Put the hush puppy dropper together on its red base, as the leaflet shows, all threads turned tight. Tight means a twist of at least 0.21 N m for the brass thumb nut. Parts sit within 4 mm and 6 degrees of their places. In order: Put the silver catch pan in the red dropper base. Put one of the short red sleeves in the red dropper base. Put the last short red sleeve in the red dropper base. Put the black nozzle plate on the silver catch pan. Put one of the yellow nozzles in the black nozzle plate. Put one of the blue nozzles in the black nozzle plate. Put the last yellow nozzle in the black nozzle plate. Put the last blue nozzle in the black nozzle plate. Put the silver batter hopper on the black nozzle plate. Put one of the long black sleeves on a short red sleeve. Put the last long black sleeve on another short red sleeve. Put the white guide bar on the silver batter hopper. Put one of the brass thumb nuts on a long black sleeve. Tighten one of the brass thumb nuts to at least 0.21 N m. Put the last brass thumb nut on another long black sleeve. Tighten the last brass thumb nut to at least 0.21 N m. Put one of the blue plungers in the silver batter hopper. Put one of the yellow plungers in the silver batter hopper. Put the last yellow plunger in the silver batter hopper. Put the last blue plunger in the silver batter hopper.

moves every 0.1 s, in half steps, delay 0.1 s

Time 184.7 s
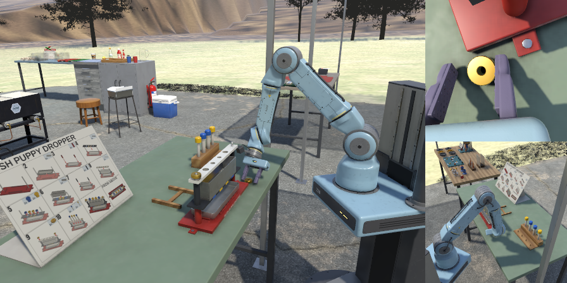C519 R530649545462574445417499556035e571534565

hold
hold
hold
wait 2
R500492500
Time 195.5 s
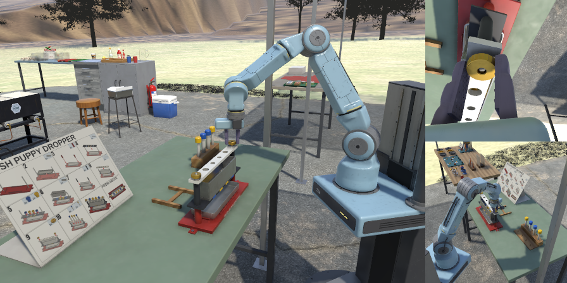C519 R521608539500600500599500487029e591516553

R493502489500602500500
R489502491500606500500
R488502492500608500500
R487502494502608501500
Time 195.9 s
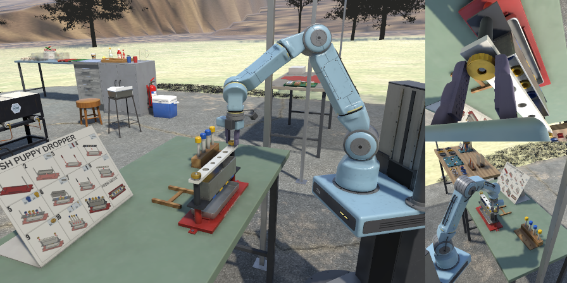C519 R520608536500600500561500421029e589516546

R486502498500610500500
R486502501500608500500
R486502504501608498500
R486502507500608500500
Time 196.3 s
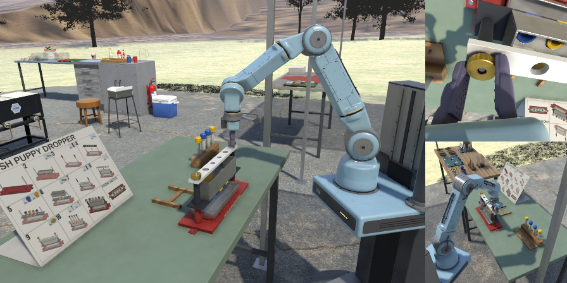C519 R517608535500600500483500401029e587516541

R488502508502610501500e492504485
R490502512501612498500
R491502513500612500500
R496502515500612500500
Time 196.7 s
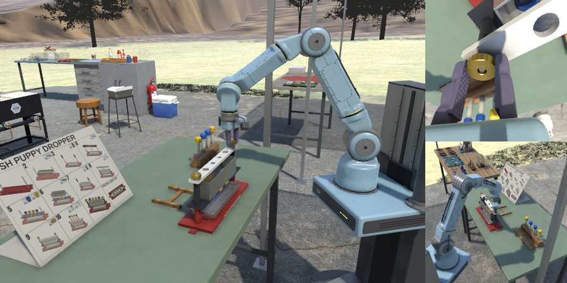C519 R515608537500600500416500446029e586517537

R498502514501614498500
R501502517501616498500
R504502514500614500500
R507502514500614500500
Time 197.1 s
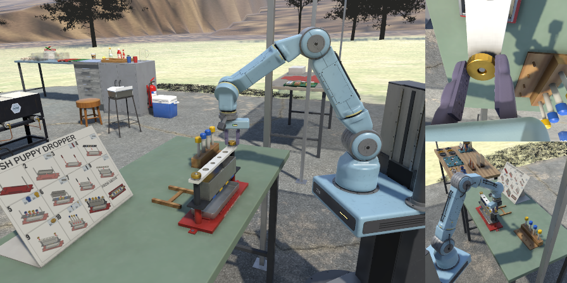C519 R514608540500600500404500529029e585517532

R509502511501612498500
R512500508501612498500e504496483
R513500506500612500500
R513500503500604500500
